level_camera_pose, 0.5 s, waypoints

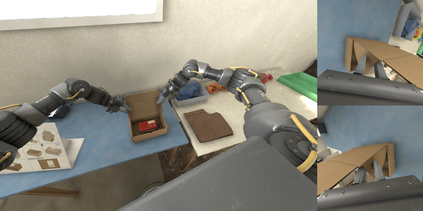R 12 511 496, -56 82 -10, 78 56 29, 22. L -198 511 431, 53 82 24, 79 -57 21, 24. Base. Camera 1519, 0 74 68, 100 0 0
R503628374444582490578556529022 L451628358553582524579443521024 B500500500

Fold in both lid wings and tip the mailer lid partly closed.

R503628374444582490578556529013 L451628358553582524579443521023
